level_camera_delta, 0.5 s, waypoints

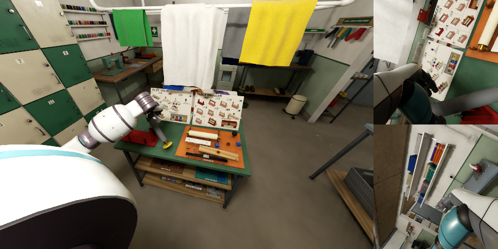R 647 338 -164, 25 -15 96, 97 -3 -25, 119, tips 21 -14 152, 30 130 154, 6 130 155. L -228 484 691, -47 83 31, -48 5 -87, 62, tips 21 -17 153, 30 -99 155, 6 -99 154. Base. Head 37 39. Camera 749, 0 63 78, 100 0 0

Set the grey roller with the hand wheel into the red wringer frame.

R500500500t500500500 L547602483515515530500t500500500i500501500m500501500 B500500500 E499500
